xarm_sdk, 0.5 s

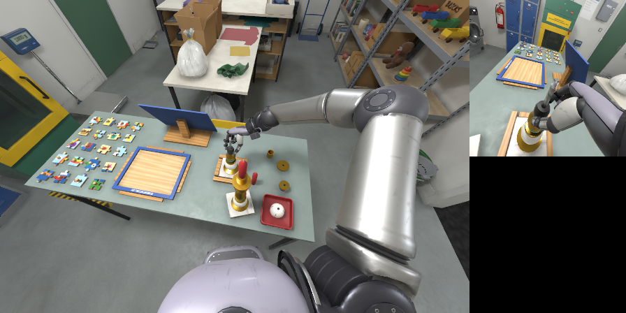R 493 -24 168, -38 33 -86, 64 76 0, 18, tips 14 16 105, 13 56 106, 6 37 54, -8 35 48. Base. Head -5 57. Camera 122 -8 680, 55 -5 -84, -9 -100 0
arm.set_servo_cartesian([493.0, -23.7, 167.8, 179.8, -30.2, 140.0])
arm.set_gripper_position(188)
arm.move_thumb(13.5, 16.2, 104.9)
arm.move_index(12.7, 56.0, 105.9)
arm.move_middle(5.7, 37.4, 54.4)
arm.move_ring(-8.2, 35.4, 47.7)
base.move(0.0, 0.0, 0.0)
head.move(-5.2, 56.6)

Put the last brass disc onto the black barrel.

arm.set_servo_cartesian([517.4, -56.4, 181.9, 180.2, -30.0, 137.2])
arm.set_gripper_position(565)
arm.move_thumb(12.3, -5.3, 104.5)
arm.move_index(12.6, 83.9, 104.9)
arm.move_middle(5.7, 36.2, 60.9)
arm.move_ring(-8.1, 33.5, 55.1)
base.move(-0.1, -0.1, 0.0)
head.move(-5.1, 56.4)
